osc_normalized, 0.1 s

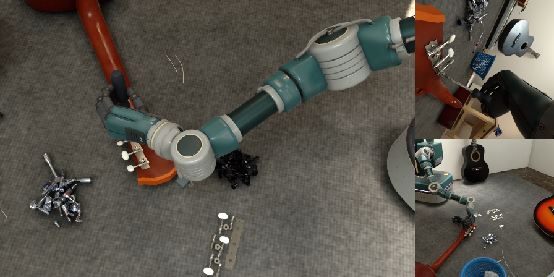R 585 -572 149, -39 -88 -27, 92 -40 -5, 19, tips 4 28 123, 21 61 125, 3 63 126, -13 63 123, -27 63 109. Camera 823 -86 1004, -34 -33 -88, -80 60 8

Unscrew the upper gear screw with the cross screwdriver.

[0.000, 0.000, -0.008, 0.002, 0.015, -0.100, 0.93, 0.000, 0.000, 0.000, 0.000, 0.000, 0.000, 0.000, 0.000, 0.000, 0.000, 0.000, 0.000, 0.000, 0.000, 0.000]
